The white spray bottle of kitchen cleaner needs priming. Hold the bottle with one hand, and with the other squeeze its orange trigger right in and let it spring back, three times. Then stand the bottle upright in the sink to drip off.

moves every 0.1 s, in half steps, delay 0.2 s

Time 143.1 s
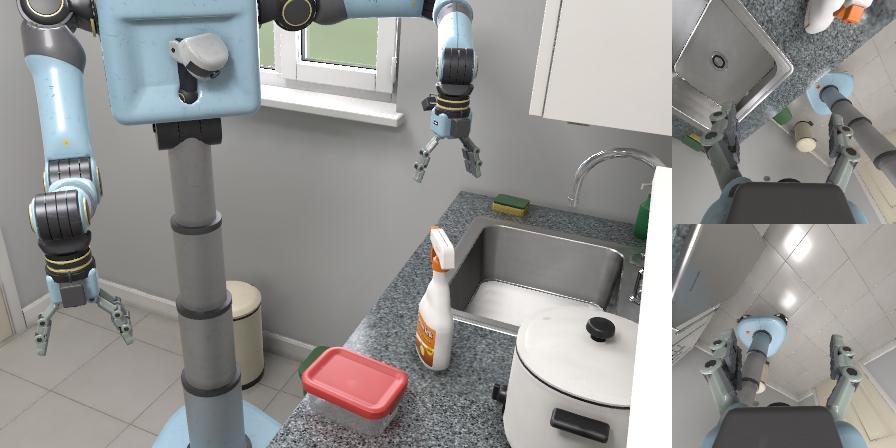C526 R404658452500600500406500466104e378621524 L559626554500600500406500466104e559548630

hold
L499502498497500499500
L499510485491502496500
L496522463478504494500
L492528439464508488500
L484528415451510485500
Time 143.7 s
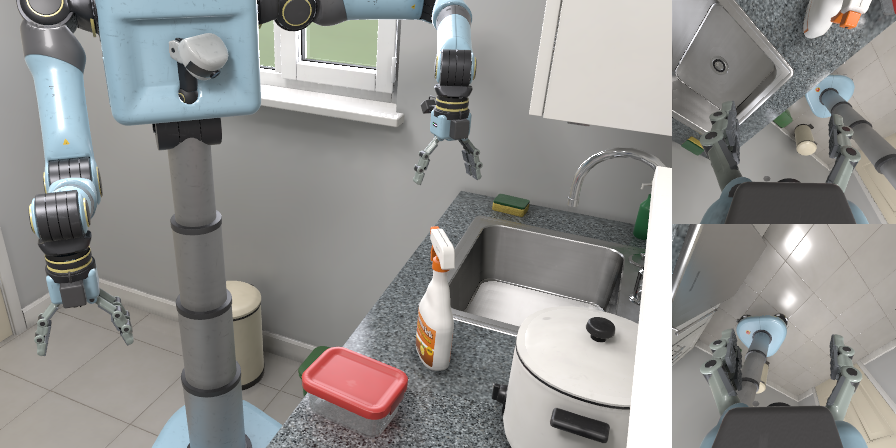C526 R404658452500600500406500466104e378621524 L559628552502600496405501467104e559550631

L475518400441512484500
L464502392435512485500
L458484397435512485500
L458470414442510486500
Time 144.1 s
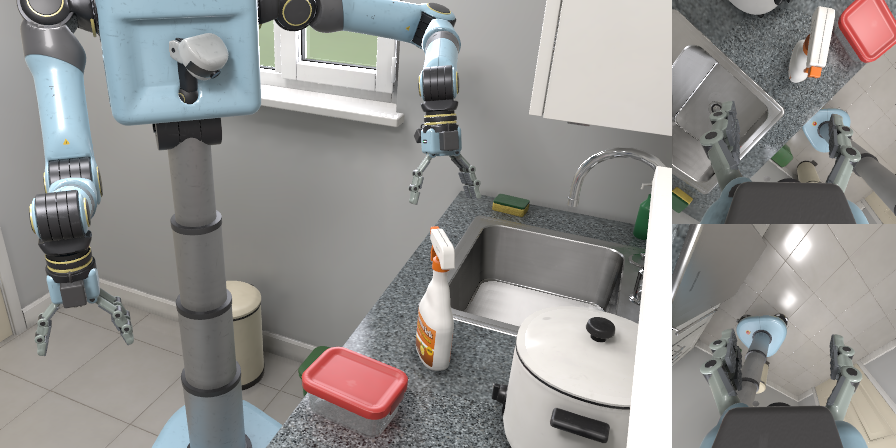C526 R404658452500600500406500466104e378621524 L556633535510592463403500474104e556566634

L466468437454508491500
L477476462470504496500
L491490484486502499500
hold
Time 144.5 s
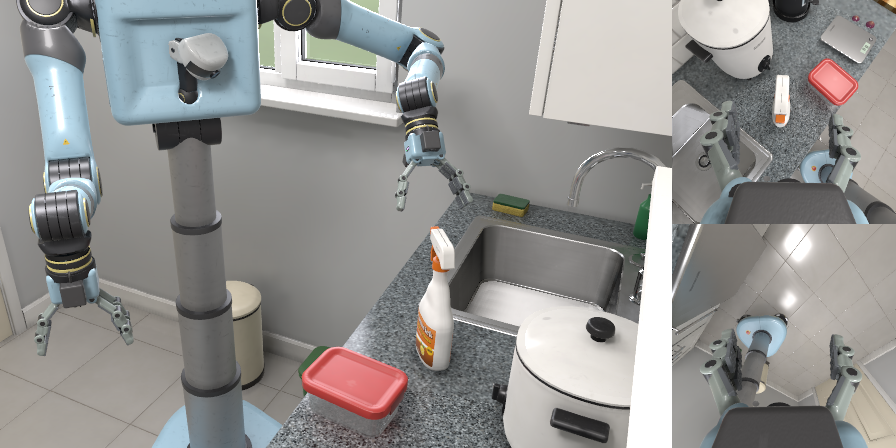C526 R404658452500600500406500466104e378621524 L549628520513573433402500481104e551580637

hold
hold
R498498501 L501506493499500498494
L505516484500500500479
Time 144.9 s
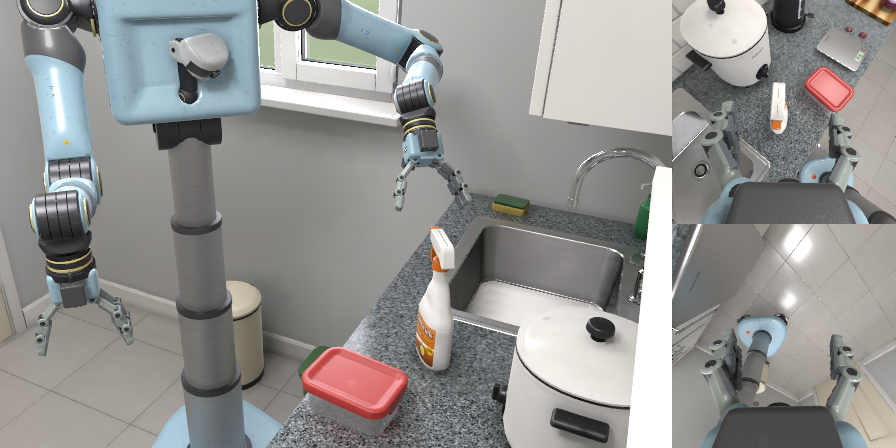C526 R404658452500600500406500466104e378621524 L548627519513571430402500482104e550582637

L508532468500500500500
L513544457500500500477
L514552449
L512552450500502500485
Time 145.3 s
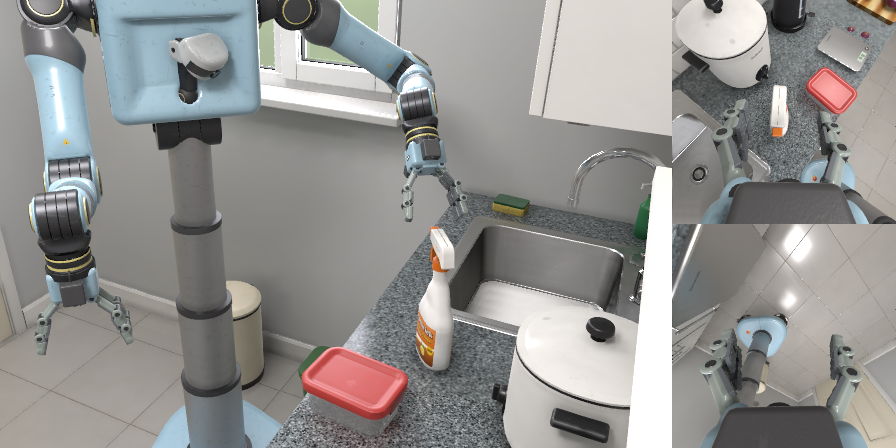C526 R404658452500600500406500466104e378621524 L550632515513571430402500482081e544594635

L508540464
L506526477
L504510491
hold
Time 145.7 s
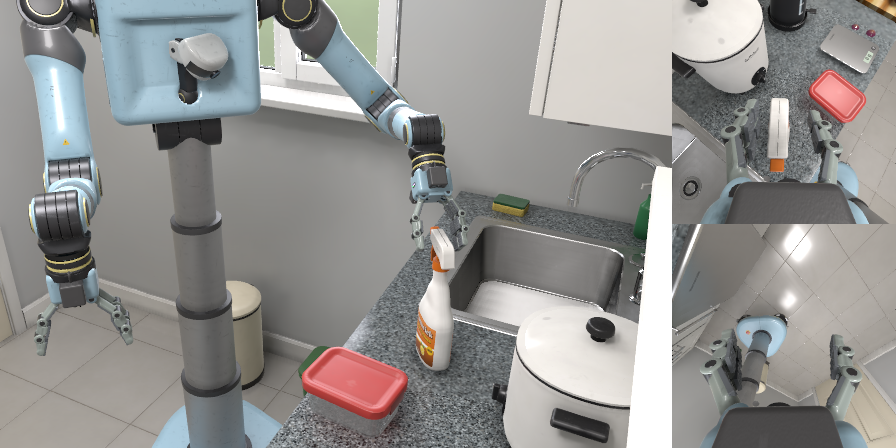C526 R404658452500600500406500466104e378621524 L552641506512571430401499483062e532613624

L501500502
L501500502500500500460
L500500500500500500460
L498500501500500500460
L498500501500500500460
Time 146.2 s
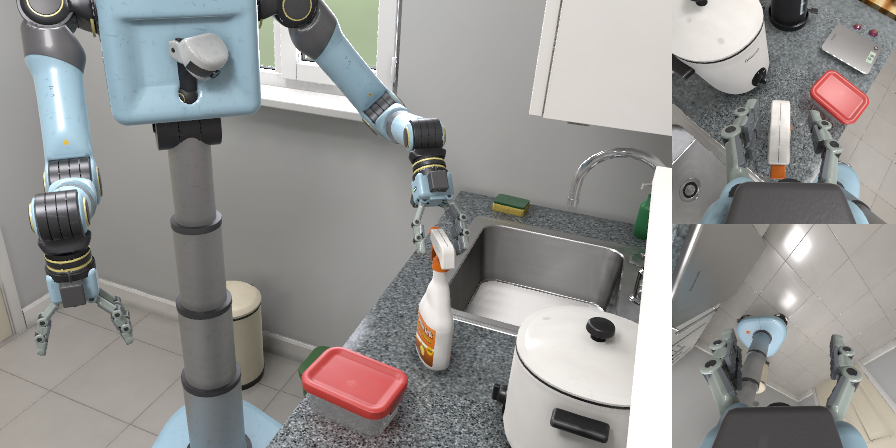C526 R404658452500600500406500466104e378621524 L552642505512571430402500483062e530614622

L498498501500500500460
L500498500500500500470
hold
hold
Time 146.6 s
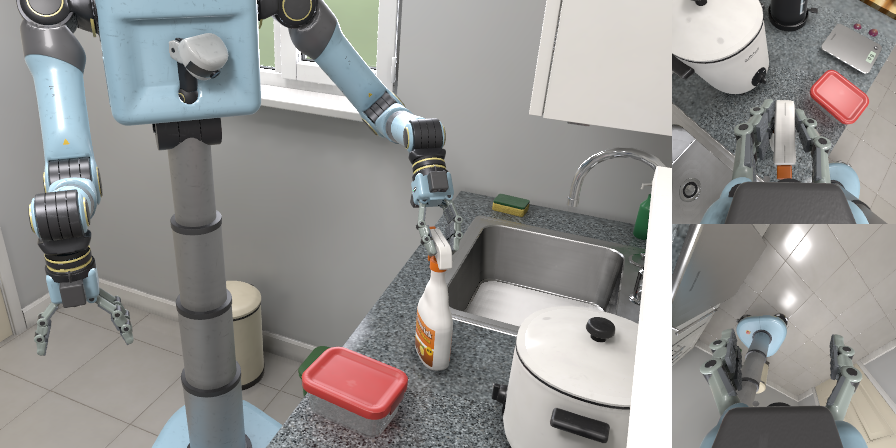C526 R404658452500600500406500466104e378621524 L552642505512571430402500483025e530614622

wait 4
L498496501
hold
hold
R503496501496498497500 L498490501
R508494498494496494500 L498484501
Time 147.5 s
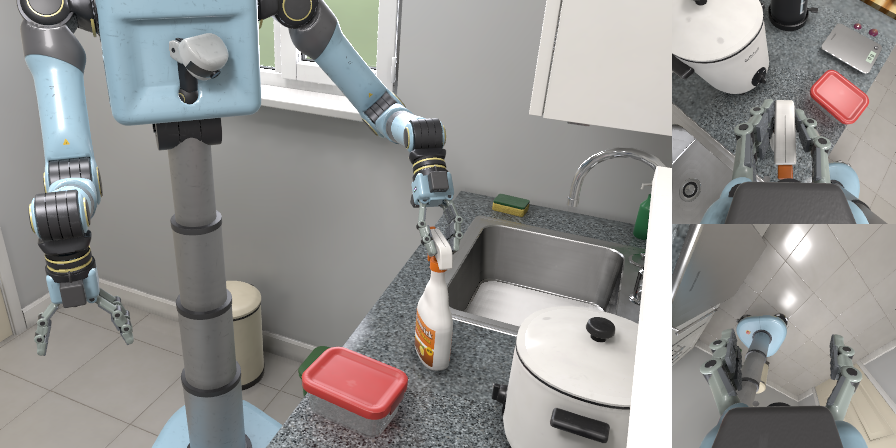C526 R404658452500600500406500466104e378621524 L552642505512571430402500483024e530614622

R520488494490494490500 L497466499
R529484491483492486500 L494450497
R540480490478488480500 L488422491499502498500
R545478487476484477496 L483408484
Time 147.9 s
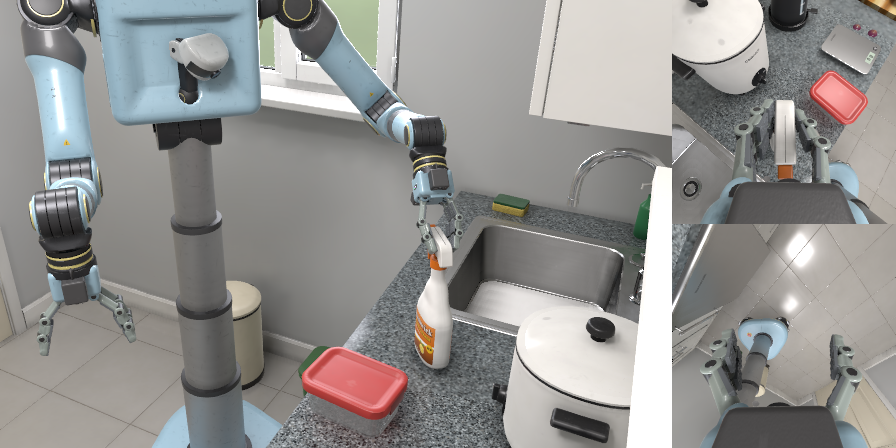C526 R406657451503600497407502464104e378621525 L552640505512571431402499483024e531613622

R546474484473484476500 L479394477496504497500
R547474486473484476496 L475392470495506498500
R549472485472484474500 L470386466496508500500
R550474487472482474500 L468388462497508499500
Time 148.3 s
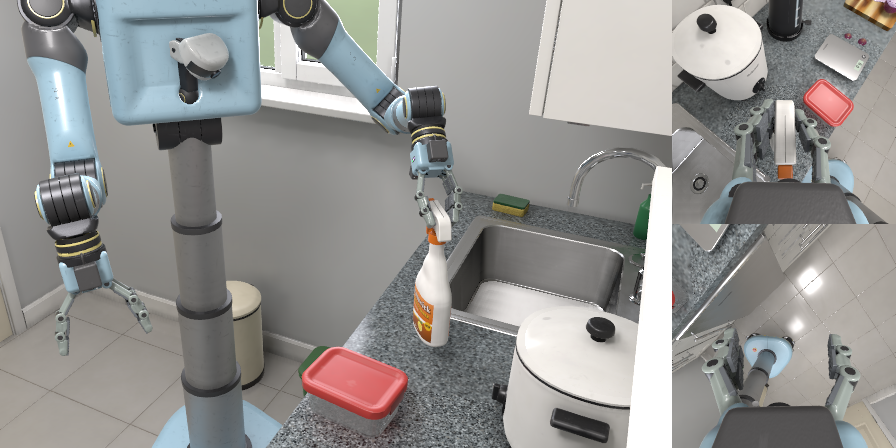C526 R415653448519597482412508454100e378624529 L549624502511572432401500484024e535610616

R549472485472482474500 L463398456496508497500
R547472486473484476497 L456414449495510498500
R547472486473484476500 L443436437494512501500
R550472487474484473500 L436456428496514500500
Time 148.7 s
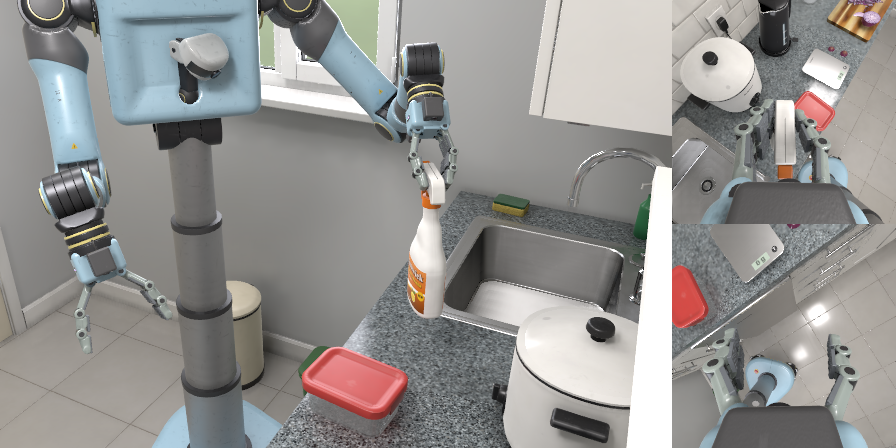C526 R424648446535588469419513443099e378626534 L545606496508572432401500488024e535610598

R550472487474482473500 L429476418496514500500
R547472486472482474500 L423486412496516502500
R546472489472484474500 L419492409499518503500
R547470491472484474496 L420492411499518503500
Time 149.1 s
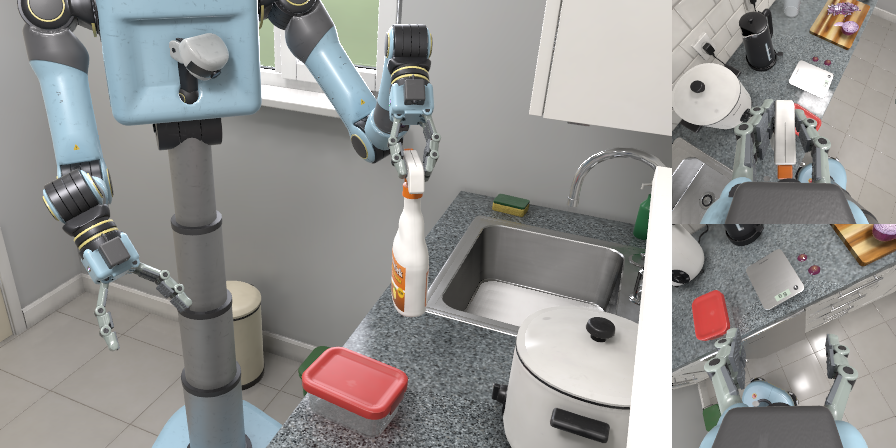C526 R435642442556572459429515431096e378627537 L532595481502571430400501498024e520613573

R549470490473484476500 L419494414498516501500
R549472490473482476496 L421496413498516501500
R549470490472482474500 L421500413499518503500
R547470491472482474500 L424506414499518503500
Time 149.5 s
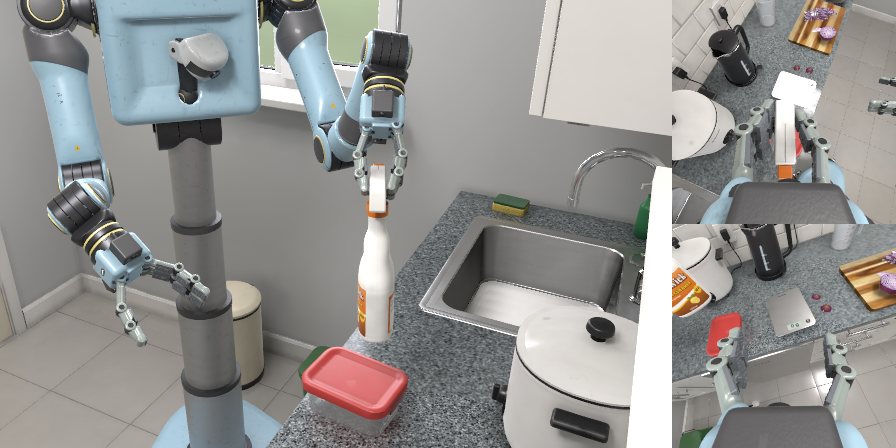C526 R444637440569556454439513422092e378628538 L519595464494571430400501509024e501611555

R547470491472484474500 L426518417498516501500
R548470492474484473500 L427526419500516500500
R548470492475482475500 L428532421501516502500
R548470492473482476497 L432532425501514502500
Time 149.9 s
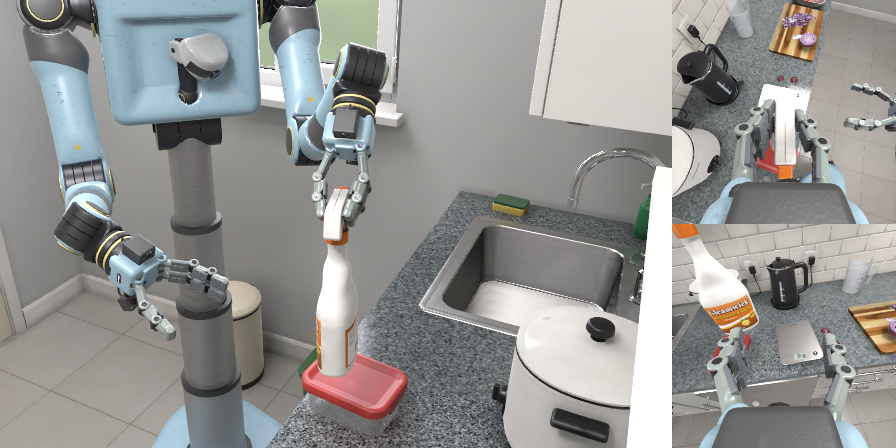C526 R455631437584531455451506413091e380627536 L502597444485571431402501522024e489604544

R544472492474486478500 L443530437500512500500
R534478495481488481500 L456524451500510500500
R522482499486492487500 L470514470500506500500
R513486500491494491500 L482504483500504500500
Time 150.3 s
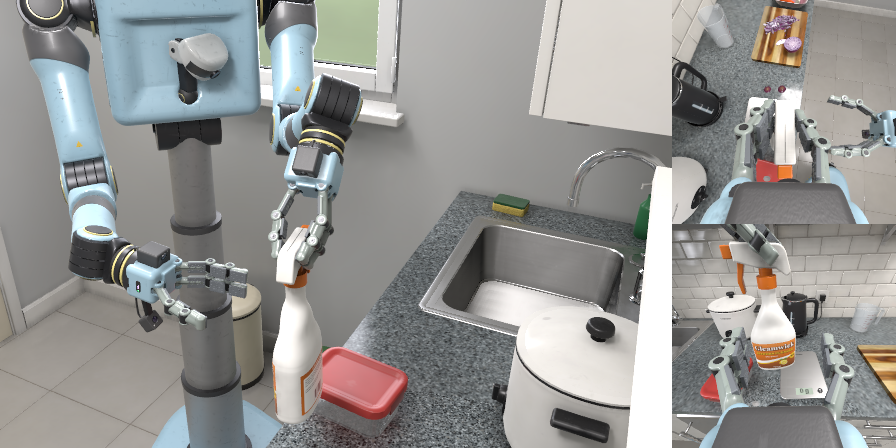C526 R464625435592509461461497408088e383623531 L488605428478571433405500531024e482596538

L493498495
R501496502
hold
hold
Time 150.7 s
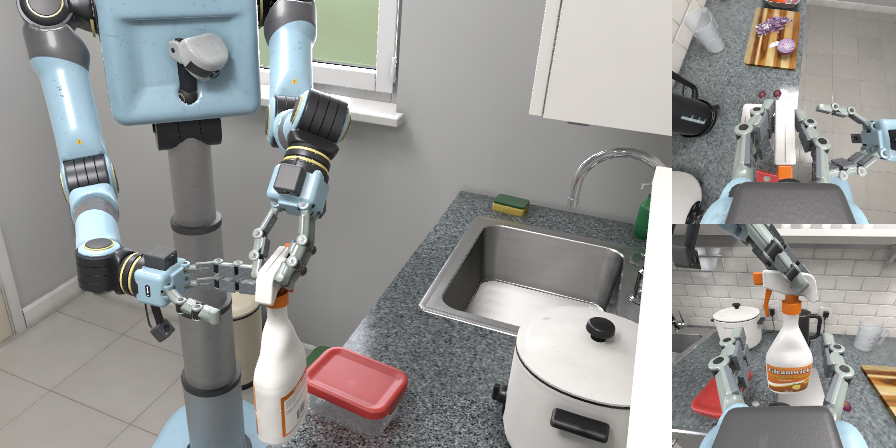C526 R468623434594500465465494406088e385621528 L484608423475571434406500535024e481592535

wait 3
R498496505
R499496507
L500494504
hold
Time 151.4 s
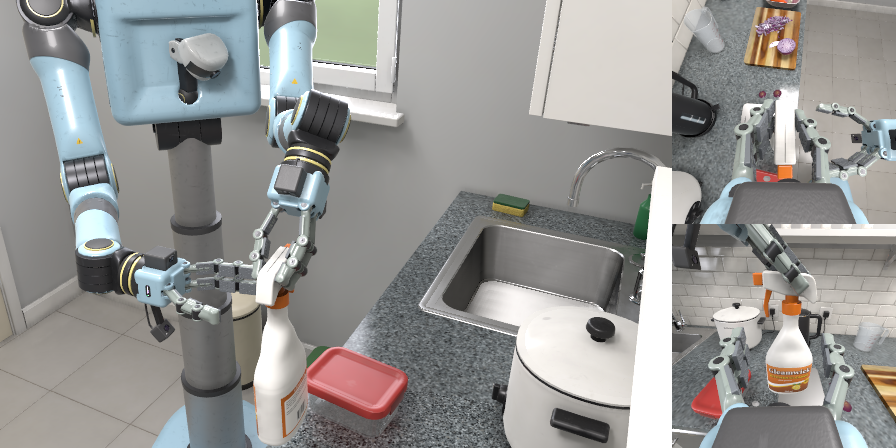C526 R468623434594500465465494406088e385621528 L484608423475571434406500535024e481593535

hold
hold
R510498497
R525498491
R545498483
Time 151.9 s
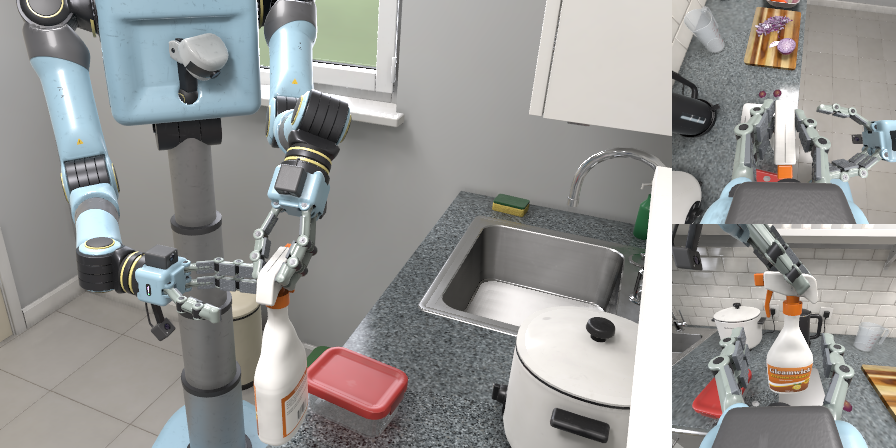C526 R468623434594500465465494406088e385622528 L484608423475571434406500535024e481593535

R562498476498500501495
R566498476
R562496480500500500494
R544498485
